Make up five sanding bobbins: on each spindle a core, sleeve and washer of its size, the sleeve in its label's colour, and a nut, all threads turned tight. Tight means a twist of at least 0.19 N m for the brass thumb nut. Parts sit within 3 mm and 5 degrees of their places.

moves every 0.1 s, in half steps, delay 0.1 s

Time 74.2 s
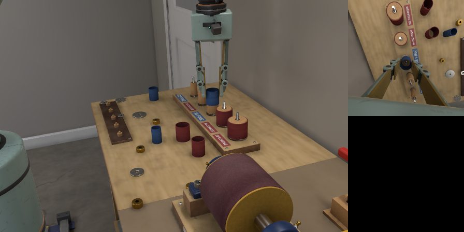C524 R526597518500600500400500503042e447430487

R500534500
R500532500
R500526500
R500514500
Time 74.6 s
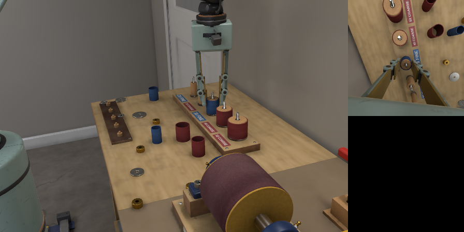C524 R526603518500600500400500503042e450433489

hold
hold
hold
R500502500500500500511
hold
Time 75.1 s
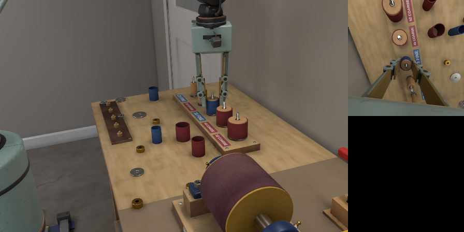C524 R526604518500600500400500503042e451433489

hold
hold
R500488500
R500470500
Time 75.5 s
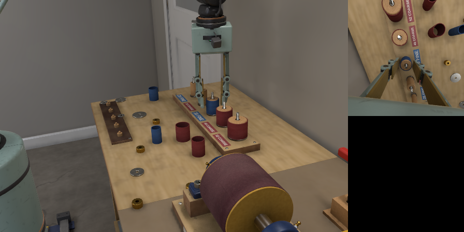C524 R526604518500600500400500503053e450433488

R496450489
R492440470
R485446444
R479462420
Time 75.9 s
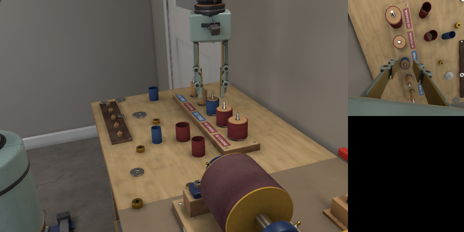C524 R524592511500600500400500503053e443426482

R476482406
R473500401
R475516401
R474528403
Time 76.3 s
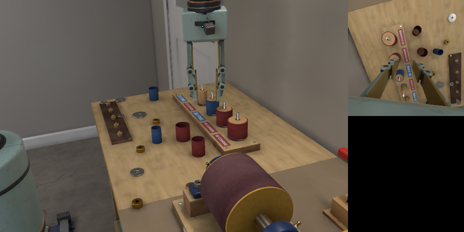C524 R518591490500600502400500503053e438421471

R474532405
R474532405
R476530414
R481526429
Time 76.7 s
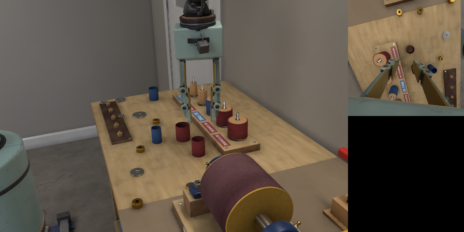C524 R513598470500600502400500503053e440421461

R485518450
R491510472
R496506489
hold
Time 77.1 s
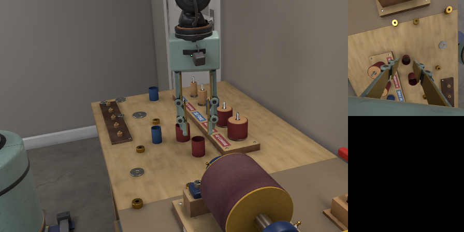C524 R511600462500600501400500503053e440421457

hold
hold
R500500498
hold
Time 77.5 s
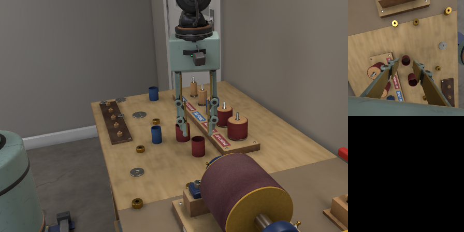C524 R511600462500600500400500503053e441422457

R500500500
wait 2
R500518500
R500536500
R502544500
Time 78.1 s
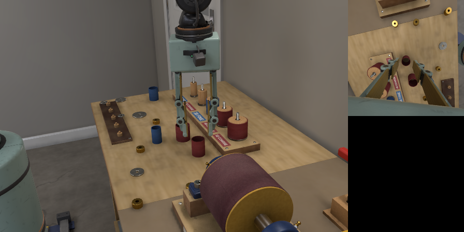C524 R511603462500600500400500503053e444423458

R500536500
R500522500
hold
hold
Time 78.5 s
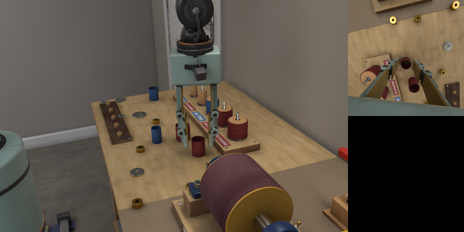C524 R511610462499600500400499503053e448426458

hold
R500500500500500500481
hold
hold
hold
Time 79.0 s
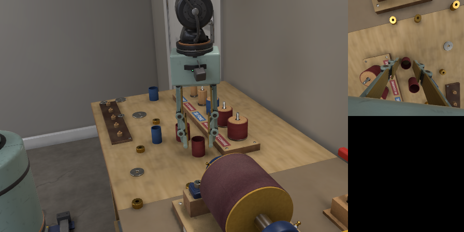C524 R511610462500600500400500503044e447426458

hold
hold
R500496500
R500480500
R500462502
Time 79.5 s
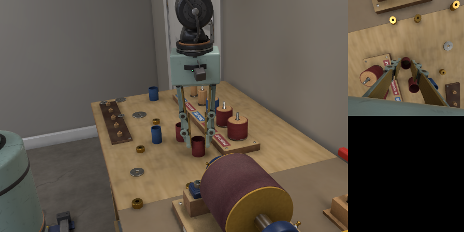C524 R511609462500600500400500503036e446425458

R501444516500500500497
R505438536
R506446562
R510464585
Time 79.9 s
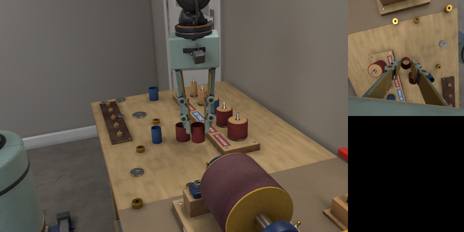C524 R512597468501600500400501503036e437420461

R511476600
R510480602
R511480600
R511482600
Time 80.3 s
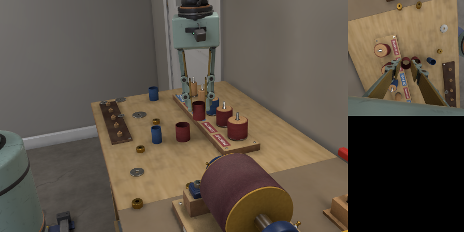C524 R514591489500600499400500503036e435420473

R511482600
R511482600
R511480600
R511480600
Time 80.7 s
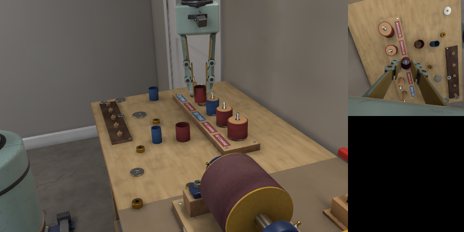C524 R516586511500600498400500503036e435422483

R511482598
R512486592
R509496577
R506504560
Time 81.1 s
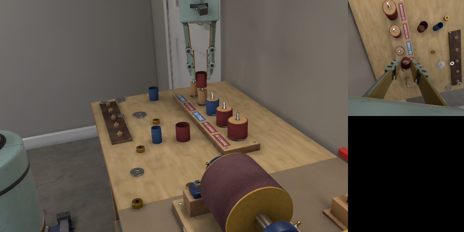C524 R518582532500600498400500503036e436425493

R505506538
R502506519
R501504506
hold
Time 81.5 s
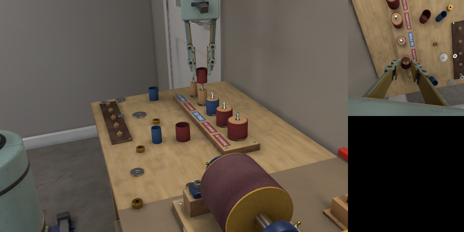C524 R518583539500600499400500503036e437426495

hold
hold
hold
R502512500
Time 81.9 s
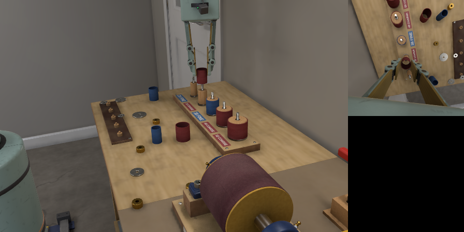C524 R518584539500600500400500503036e437426495

R502526500
R500534500
R498530500
R500530500
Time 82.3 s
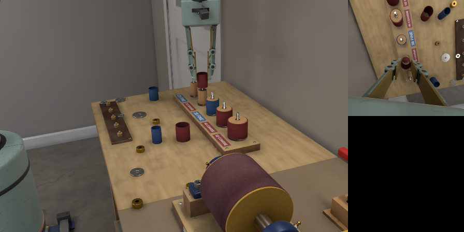C524 R519589539500600500400500503036e440428497

R500532500
R500532500
R500532500
R500534500
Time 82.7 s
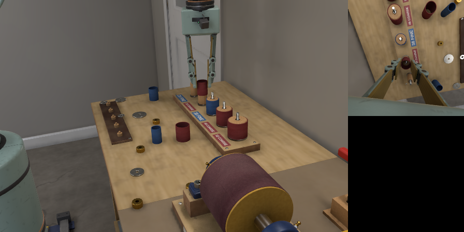C524 R519596539500600500400500503036e443431499

R500534500
R500530500
R500524500
R498514500
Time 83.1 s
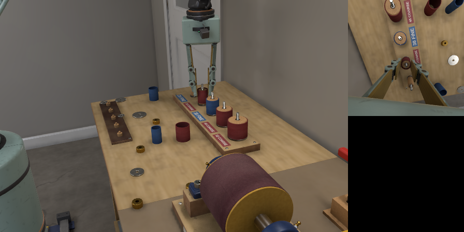C524 R519603539500600500400500503036e446434500

hold
hold
hold
R500500500500500500500
hold
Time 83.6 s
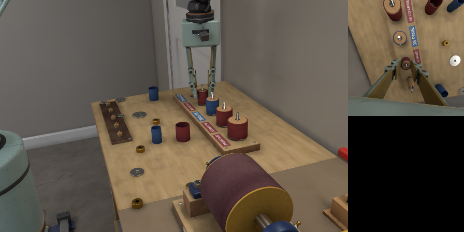C524 R519604539500600500400500503036e446434500

hold
hold
R500500500500500500510
hold
hold
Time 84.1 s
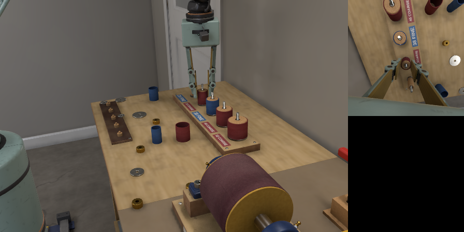C524 R519604539500600500400500503041e446434500

hold
R500494500
R500476500
R498454498
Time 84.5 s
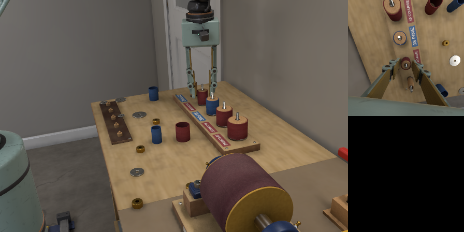C524 R518603539500600500400500503046e445433500

R495436493
R486440479
R467464451
R451492427
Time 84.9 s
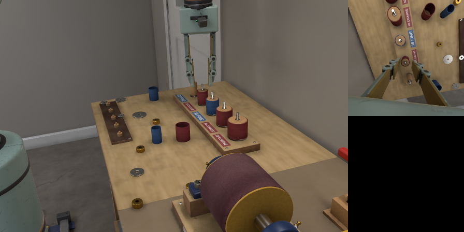C524 R516591535501600501400501503046e437426493

R443508417
R439516415
R440520413
R440520413
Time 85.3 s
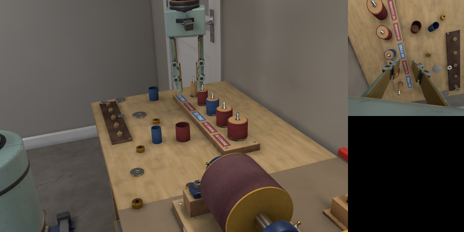C524 R504592517501600502400501503046e430419483

R440520413
R440520413
R442522413495500503500
R445520420
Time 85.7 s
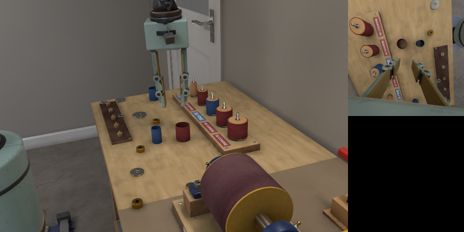C524 R491597498501600502400501503046e426415474

R452516431
R463512448
R478506467
R491504486
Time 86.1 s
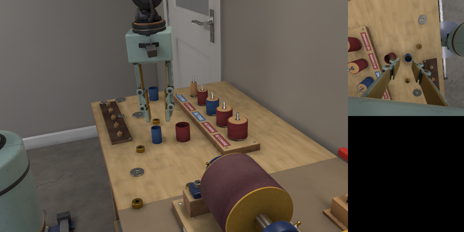C524 R482600484501600501400501503046e423413468

R499502496
hold
hold
hold
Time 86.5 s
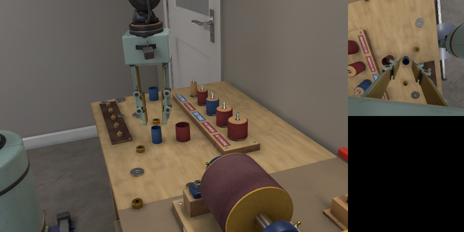C524 R481600483500600500400500503046e424414469

hold
R500518500
R500538500
R502544500
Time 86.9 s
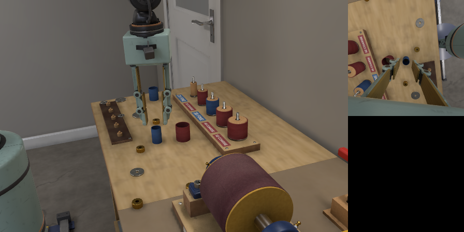C524 R481603483500600500400500503046e428416470

R500536500
R500520500
hold
hold
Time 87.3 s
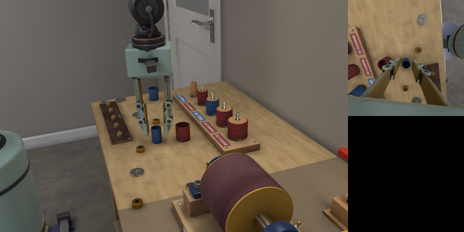C524 R481610483500600500400500503046e433418471

R500500500
R500502500500500500481
hold
hold
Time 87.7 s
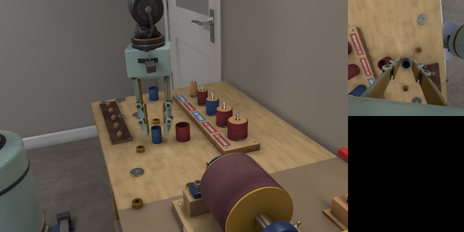C524 R481610483500600500400500503038e433418471

hold
R500496500
R500478500
R500458502500500500497
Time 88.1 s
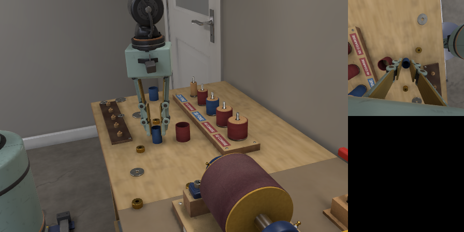C524 R481609483500600500400500503029e431417471

R507442518
R517438538
R526450564
R536466587
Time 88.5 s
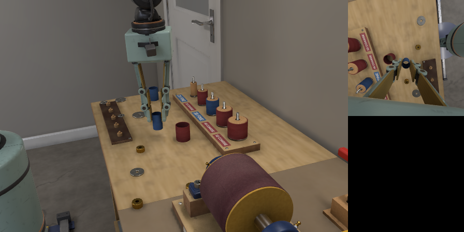C524 R483596489500600500400500503029e421413472

R540478598
R539482600
R541482600
R541482602
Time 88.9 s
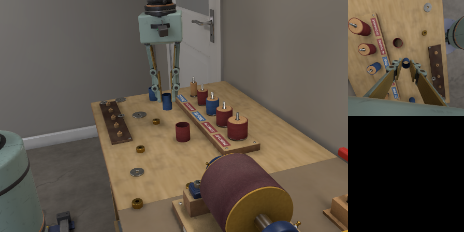C524 R492591509500600498400500503029e424416482

R539484602
R541484602
R541484600
R541484600
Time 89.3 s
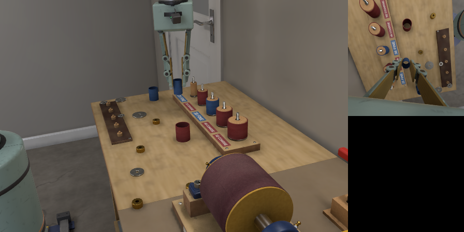C524 R500587531499600498400499503029e428420493

R539484600
R540486598
R532492584
R528500567
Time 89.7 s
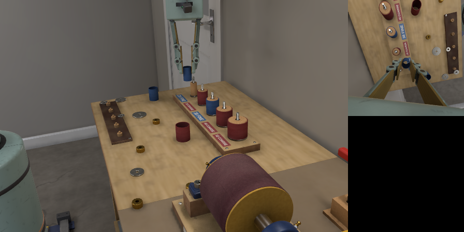C524 R508583552499600498400499503029e432426503

R518504542
R509504524
hold
R502502502
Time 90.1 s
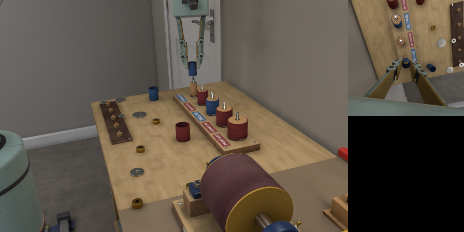C524 R511583560499600499400499503029e434429507

hold
R500500500502500498500
hold
hold
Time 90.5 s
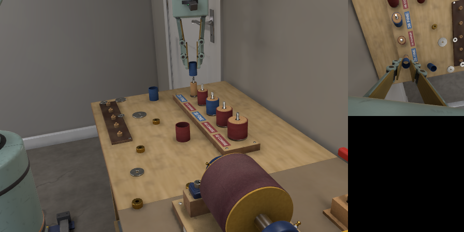C524 R511583560500600500400500503029e434428506

hold
hold
R500514500
R500526500
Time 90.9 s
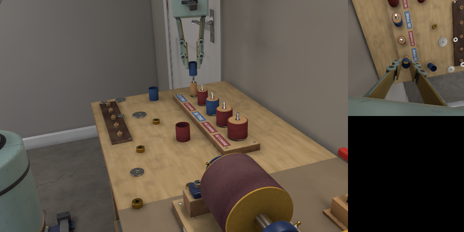C524 R511584560500600500400500503029e434428506

R502534500
R500530500
R500530500500500500500
R500528500
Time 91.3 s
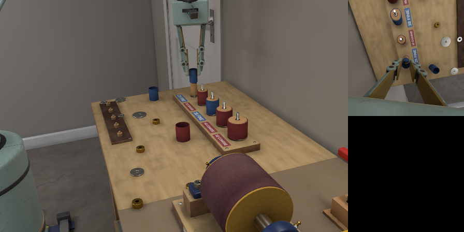C524 R511591560500600500400500503029e437431509

R500532500
R500534500
R500534500
R500534500
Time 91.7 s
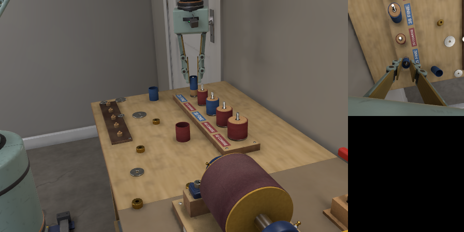C524 R511599560500600500400500503029e440434511

R500530500
R500526500
R500512500
R500506500
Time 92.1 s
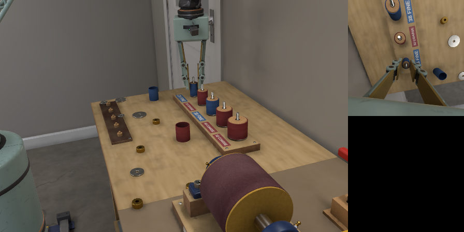C524 R511604560500600500400500503029e442436512

hold
hold
R500500500
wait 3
R500500500500500500538
hold
hold
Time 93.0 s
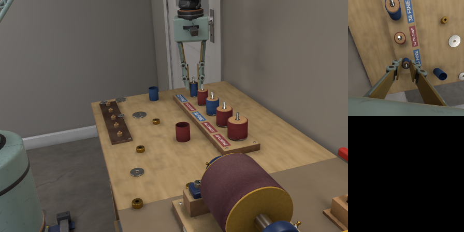C524 R511604560500600500400500503037e442436512

hold
hold
hold
R500494500
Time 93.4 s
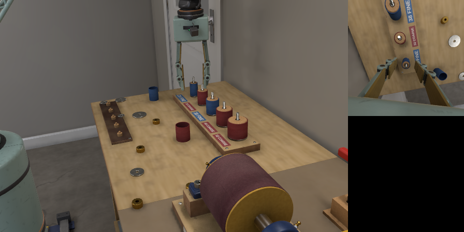C524 R511604560500600500400500503067e442436512

R500480500
R500458500
R498438498
R487434493
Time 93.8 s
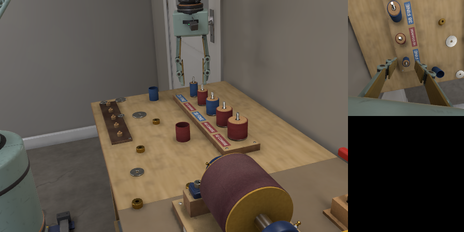C524 R511595560500600500400500503067e438432509

R467454483500504502500
R445482471500508502500
R428504461498512500500
R417514457498514500500
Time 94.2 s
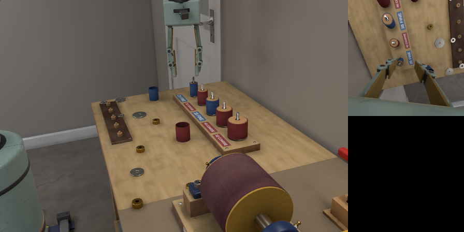C524 R500590554501600500400501508067e429425504

R415522457500514502500
R417524457499514504500
R417524457499514504500
R415522457497514504500
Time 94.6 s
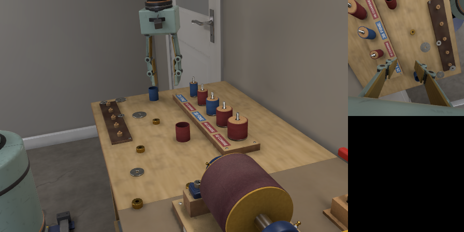C524 R482595544501600501402501519067e421419499

R417524457497514504500
R424522462499512504500
R439518468499508504500
R456512477
